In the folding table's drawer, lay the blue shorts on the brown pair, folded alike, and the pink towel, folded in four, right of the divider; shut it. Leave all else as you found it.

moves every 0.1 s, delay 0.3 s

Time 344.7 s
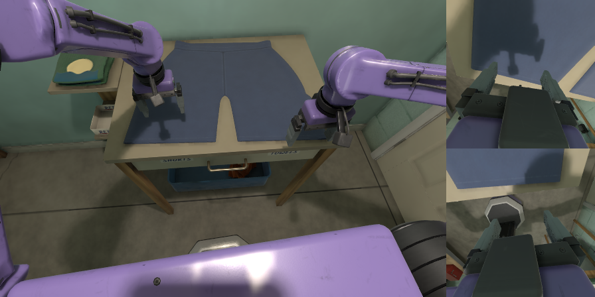C561 R554618322500600500599500515094e622546276 L456626351500600500599500515094e440522284 E492561

hold
E509496
E533487
E566474
E600460
E626450
E638445
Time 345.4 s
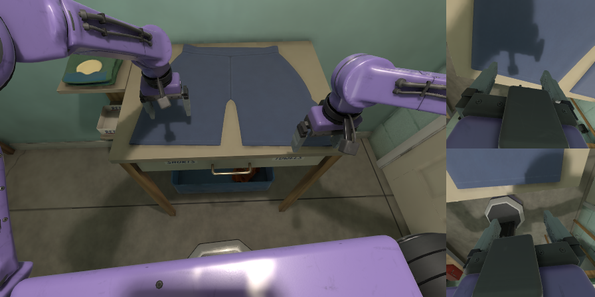C558 R567620311500600500600500499094e627547255 L474627355500600500600500499094e449523292 E501558

E634447
E614455
E582468
hold
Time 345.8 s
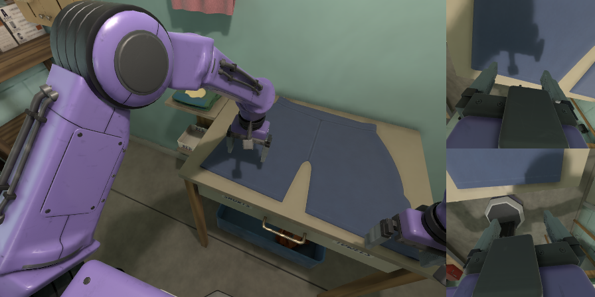C547 R597623267500600500588500452094e623551189 L535631349500600500588500452094e483527306 E529546

hold
hold
hold
hold
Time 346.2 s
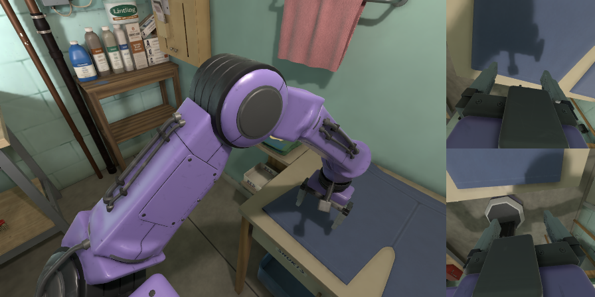C540 R604626238500600500571500430094e608554156 L567634334500600500571500430094e505530306 E545540

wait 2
E493494
E470475
E439449
E410425
E398415
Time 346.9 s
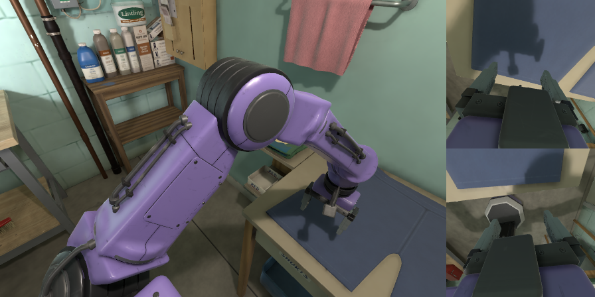C540 R603626238500600500572500430094e608554156 L566634334500600500572500430094e504530306 E544539

E408424
E438448
hold
hold
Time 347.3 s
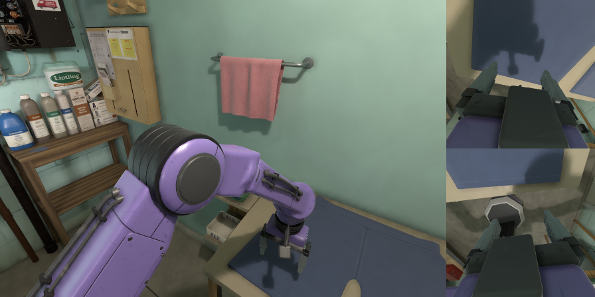C523 R594633271500600500591500459094e626561195 L526641348500600500591500459094e477537301 E524523

hold
hold
hold
hold
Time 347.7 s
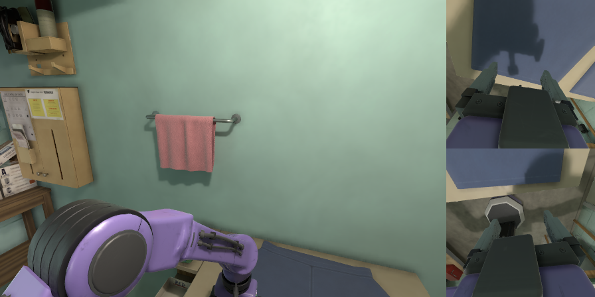C515 R585636285500600500597500474094e629564216 L506644351500600500597500474094e466540296 E515515

E499501
E491516
E476544
E458579
E442609
E434624
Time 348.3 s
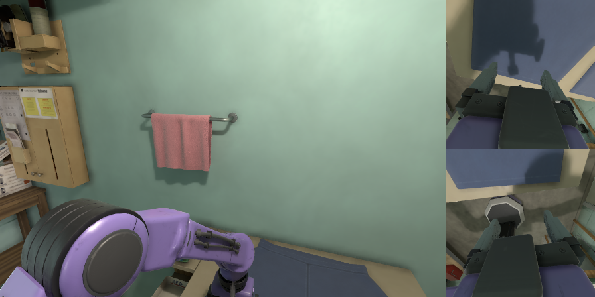C518 R583635288500600500597500477094e629563220 L502643351500600500597500477094e463539295 E513518

E435621
E447599
E466564
hold
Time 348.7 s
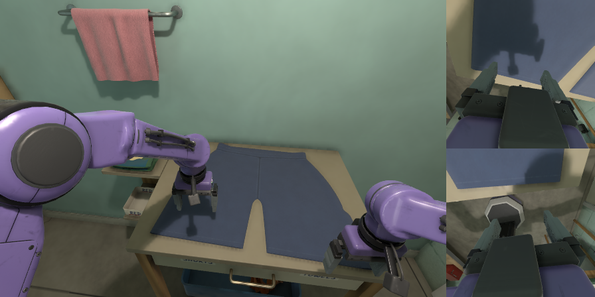C545 R565624310500600500600500502094e627552256 L471632351500600500600500502094e447528287 E499545

hold
hold
hold
hold
